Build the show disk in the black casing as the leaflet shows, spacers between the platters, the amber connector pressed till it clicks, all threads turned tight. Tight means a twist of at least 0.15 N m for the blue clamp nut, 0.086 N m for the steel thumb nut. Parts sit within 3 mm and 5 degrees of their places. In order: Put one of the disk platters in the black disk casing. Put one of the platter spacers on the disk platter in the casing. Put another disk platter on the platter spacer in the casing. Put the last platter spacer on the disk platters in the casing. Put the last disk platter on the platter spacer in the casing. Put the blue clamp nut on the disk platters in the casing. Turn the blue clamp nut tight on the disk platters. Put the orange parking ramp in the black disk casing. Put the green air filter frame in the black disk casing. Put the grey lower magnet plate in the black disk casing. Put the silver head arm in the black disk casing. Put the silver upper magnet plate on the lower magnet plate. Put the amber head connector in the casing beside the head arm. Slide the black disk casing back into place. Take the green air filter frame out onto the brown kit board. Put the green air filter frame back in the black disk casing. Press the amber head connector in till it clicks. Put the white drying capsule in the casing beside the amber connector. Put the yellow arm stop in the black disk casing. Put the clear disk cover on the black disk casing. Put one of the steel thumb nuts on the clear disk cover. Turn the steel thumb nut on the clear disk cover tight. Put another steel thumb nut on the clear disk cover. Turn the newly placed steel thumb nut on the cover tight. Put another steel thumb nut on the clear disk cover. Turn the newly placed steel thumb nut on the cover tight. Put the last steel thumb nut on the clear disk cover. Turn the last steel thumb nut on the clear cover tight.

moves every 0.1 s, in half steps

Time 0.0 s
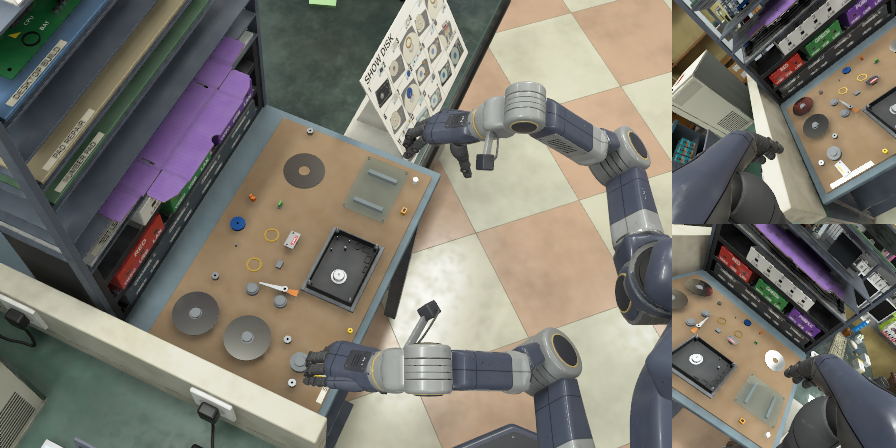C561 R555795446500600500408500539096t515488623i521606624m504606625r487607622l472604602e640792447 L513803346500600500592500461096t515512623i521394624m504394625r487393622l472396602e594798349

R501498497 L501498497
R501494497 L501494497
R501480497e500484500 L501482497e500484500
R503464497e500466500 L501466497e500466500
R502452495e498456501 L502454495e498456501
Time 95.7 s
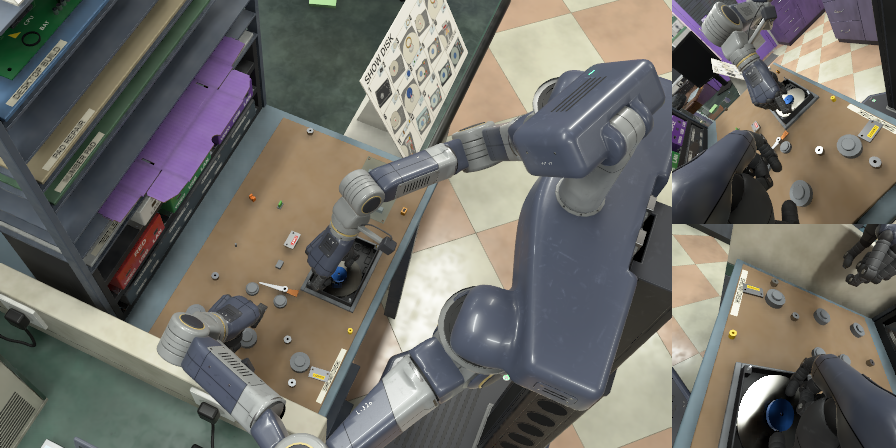C561 R510860417517598508424518437027t516516608i517572608m506543569r490540560l478540555e583821473 L466840376500600500442500419021t517479607i517428608m506456574r490459566l478461559e497773301

R505498502m500500504l500500503
Rm500500503r500501503l500500502
Rr500500502l500500502
R503492501r500500502l501499502e494494507
R503484501e492492510
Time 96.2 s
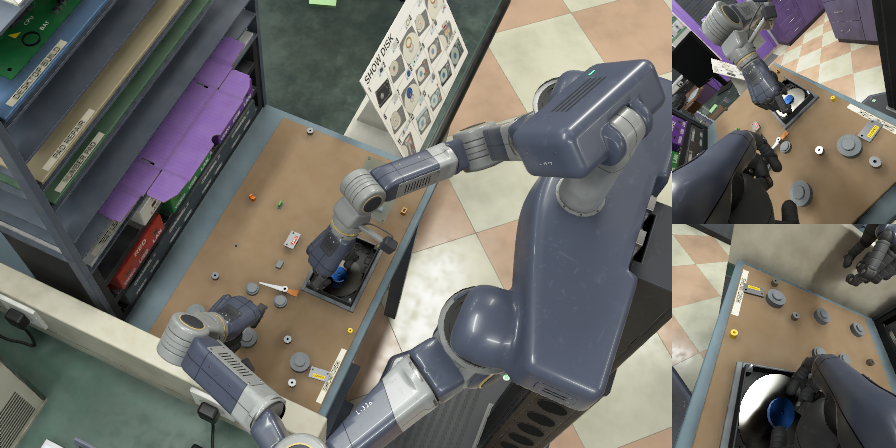C561 R510859417517598507424518437023t516520606i517573608m506543574r490540565l478540558e583821473 L466840376500600500442500419021t517479607i517428608m506456574r490459566l478461559e497773301

R503480501
R503480501
R503488501
hold
R503498501
hold
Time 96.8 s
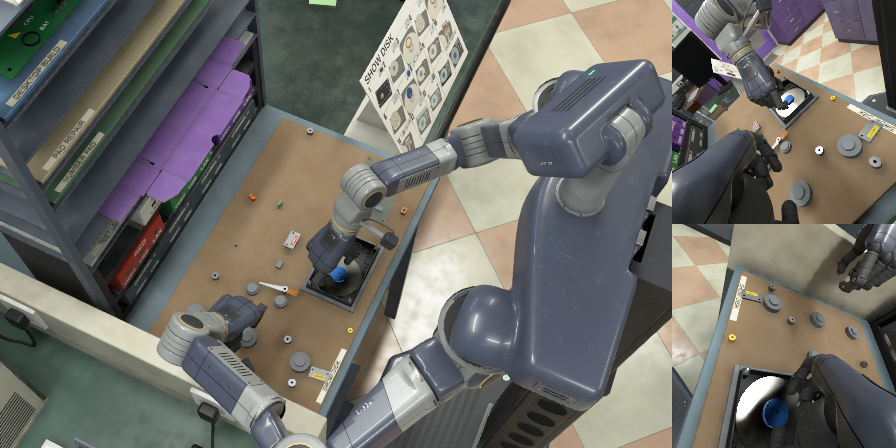C561 R510855417517598508424518437023t516520606i517573608m506543574r490540566l479539559e581820474 L466840376500600500442500419021t517479607i517428608m506456574r490459566l478461559e497773301

hold
hold
hold
R500500500
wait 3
Re495490513
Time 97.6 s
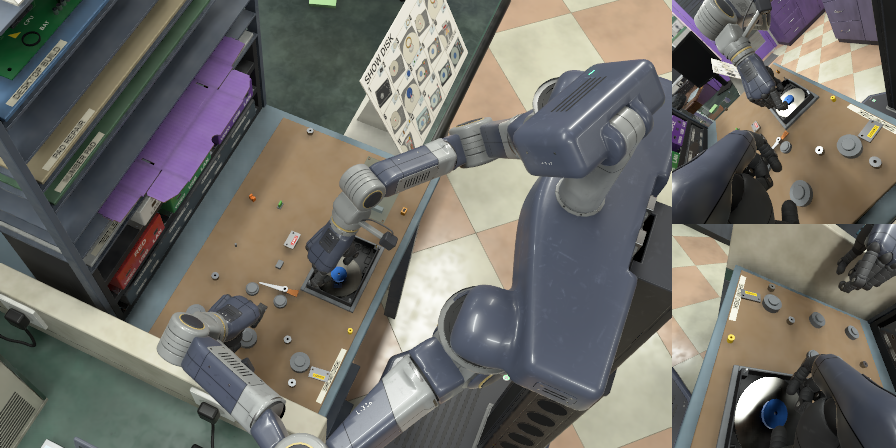C561 R510855417517598508424518437023t516520606i517573608m506543574r490540566l479539559e581820474 L466840376500600500442500419021t517479607i517428608m506456574r490459566l478461559e497773301

Re485472534
R503498501e477458546
Re473452547
Re472448544
Re470446540
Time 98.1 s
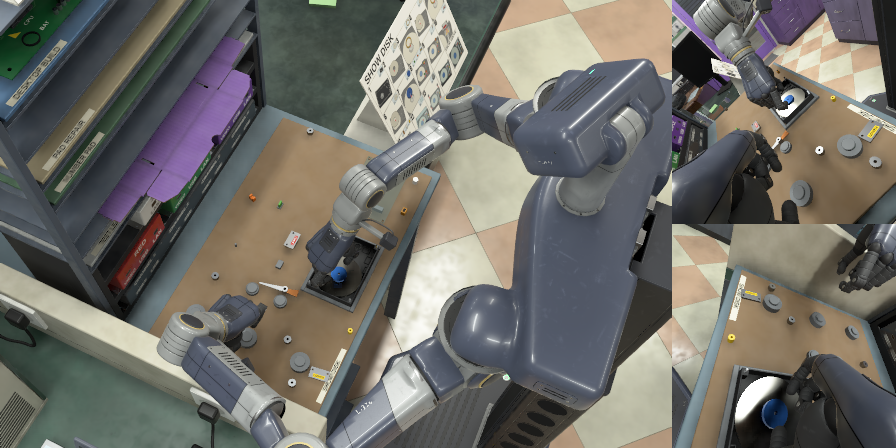C561 R510855417517598508425518437023t516520606i517573608m506543574r490540566l479539559e575809485 L466840376500600500442500419021t517479607i517428608m506456574r490459566l478461559e497773301

Re468444537
Re478460523
hold
hold
hold
Rt501499503i500503504m500500503
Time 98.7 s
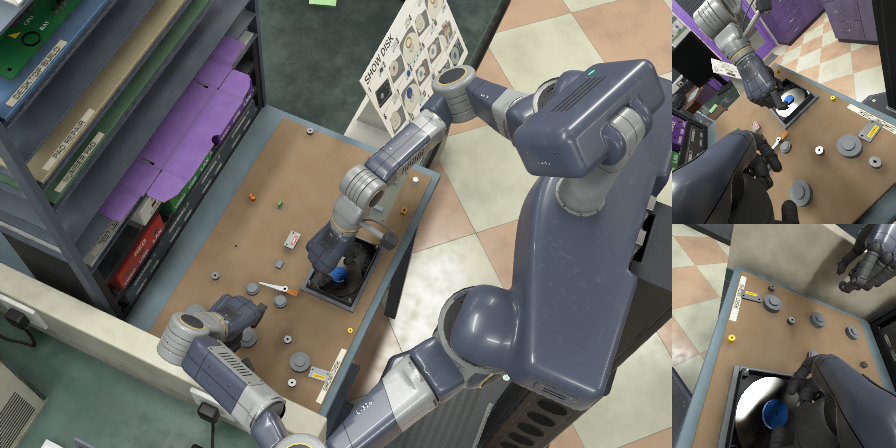C561 R510855417517598508425518437023t516520606i517573608m506543574r490540566l479539559e571801490 L466840376500600500442500419021t517479607i517428608m506456574r490459566l478461559e497773301

Rt502493511i500511513m499503518
R503500501t502481516i503523516m498522540
Rt499472513i507527511m499545544
Rt499476506i505516504m501554532
Rt498487501i505513500m502539513
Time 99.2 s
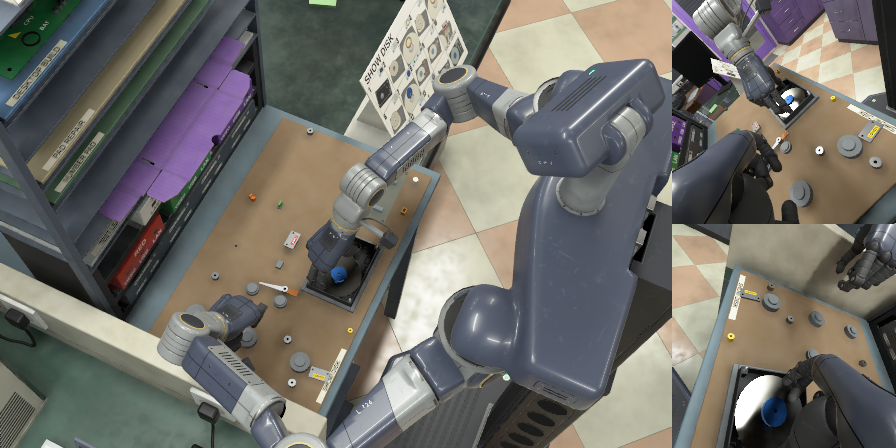C561 R510855418517598508424518437080t517493624i520594627m505583624r490540566l479539559e571801491 L466840376500600500442500419021t517479607i517428608m506456574r490459566l478461559e497773301

Rt499495499i503513497m501523501
Ri504515496m501520499
Ri505516495m501521498
R500504491498498501500t499507501i505507498m500501500
R503504492491488515500t499516501i503494499m499490500
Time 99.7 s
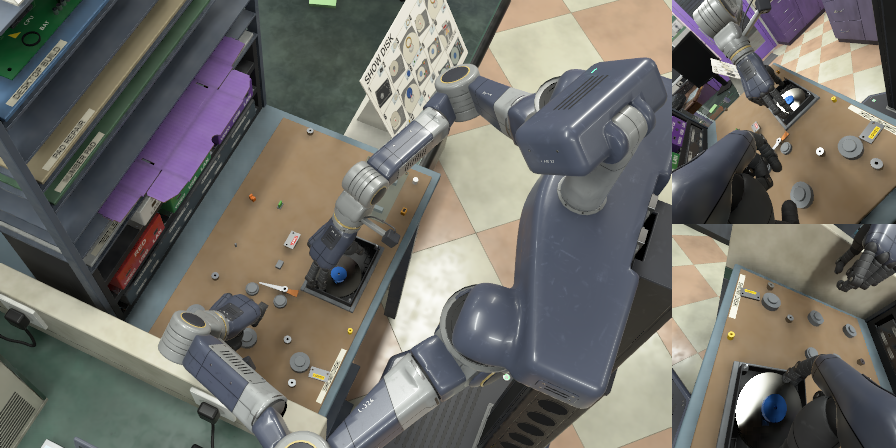C561 R511855419516598507424517437095t516490623i521597626m507602626r490540566l479539559e572801491 L466840377500600500442500419021t517479607i517428608m506456574r490459566l478461559e497773301

R508502494483474530500t499516501i502492499
R511498495485458525500t500513500i502493499m500488500e538490524
R508498498493448510500t500512500i501490500m500501500
R503500501499444503500t500512500i500488500
R501500502500442500500t500510500i500488500
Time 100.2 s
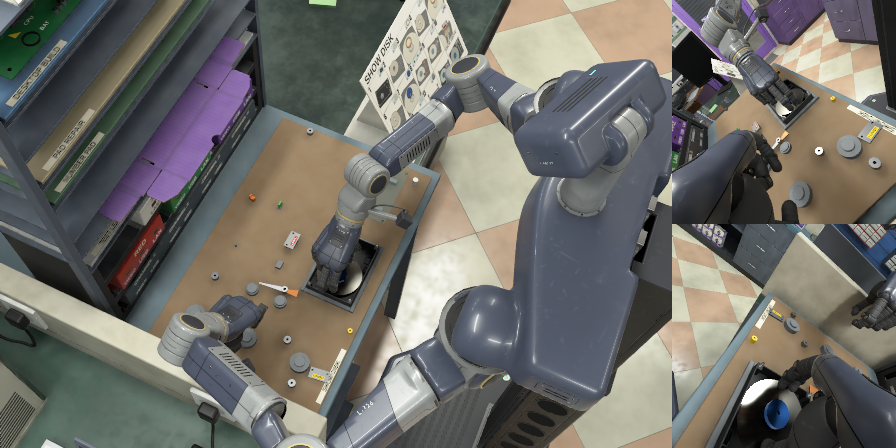C561 R511855417500600500453500412059t515512624i524581626m506592626r490540566l479539559e576798496 L466840376500600500442500418021t517479607i517428608m506456574r490459566l478461559e497773301

R500498500500440500500t500501500i500501500m500494500
R504498498500440500500t501505499i500501499m500489499r500500498l500500498
R504500498500440500500t501509499i499498500m500487499r500500497l501500497
R502500499500442500500t501510499
R502500499500442500500t500499500i500498500m500499500r500500502l500500502e448484473
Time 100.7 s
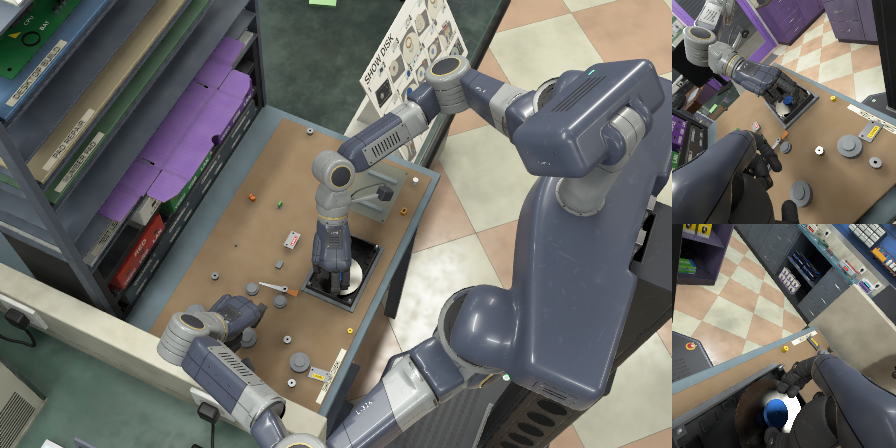C561 R511855417500600500507500400039t516523624i523576625m506579625r490540563l479539557e565795491 L466840376500600500442500419021t517479607i517428608m506456574r490459566l478461559e497773301

R503498501500442500500t499495501i501499500m500496501
R503498501500442500500t499498501i501498500m500499501
R503500501500440500500t500498500i500499500
R503500501500440500500t500499500m500498500e448478460
R503500501500442500500
